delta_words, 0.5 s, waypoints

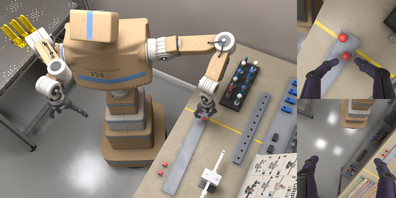R -436 1108 560, 0 100 0, 100 0 0, 126, tips 0 -74 146, 0 74 147. L 179 1451 702, 0 100 0, 99 0 13, 35, tips 0 26 146, 0 -26 146. Base. Camera 2365, -7 87 49, 100 8 0

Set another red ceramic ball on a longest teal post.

R right 0i500500500 L down 20 tipaway 0 open 1t500500500i500499500 B500500500
